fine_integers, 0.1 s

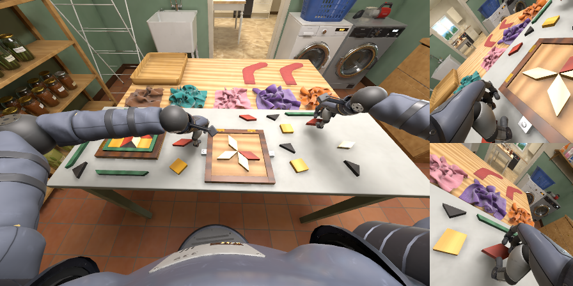R 524 -494 56, 1 1 -100, 94 -33 1, 17, tips 17 24 107, 17 68 109, 6 44 65, -10 41 58, -22 41 52. L 495 5 44, 0 -1 -100, -89 46 -1, 25, tips 17 -19 107, 17 -74 108, 6 -43 74, -10 -40 65, -22 -39 58. Camera 123 -8 502, 60 -6 -80, -11 -99 0
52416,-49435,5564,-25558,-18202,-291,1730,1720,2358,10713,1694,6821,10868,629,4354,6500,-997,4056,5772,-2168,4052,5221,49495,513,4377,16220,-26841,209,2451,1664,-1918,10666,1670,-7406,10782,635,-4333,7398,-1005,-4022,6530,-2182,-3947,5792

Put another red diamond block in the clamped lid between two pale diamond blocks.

51615,-43887,5541,-23907,-20091,-467,255,1720,3040,10479,1798,6108,10458,628,4353,6400,-1000,4083,5708,-2156,4101,5095,50317,5110,3754,18245,-25561,86,2494,1615,-1944,10653,1676,-7391,10777,637,-4365,7371,-1008,-4027,6547,-2159,-3948,5856
